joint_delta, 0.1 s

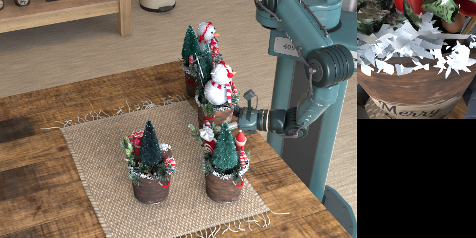R joints 39 -88 104 104 -53 65 -68, 287 -202 62, 10 -99 -12, -99 -10 0, 85, tips 0 -50 122, 10 50 124, -10 48 124. Torso joints 735. Camera 1567 178 1021, -76 -29 -59, -36 93 2

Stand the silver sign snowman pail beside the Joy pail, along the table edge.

R408389530511681408455485t500531498i500473500m500473499 T499
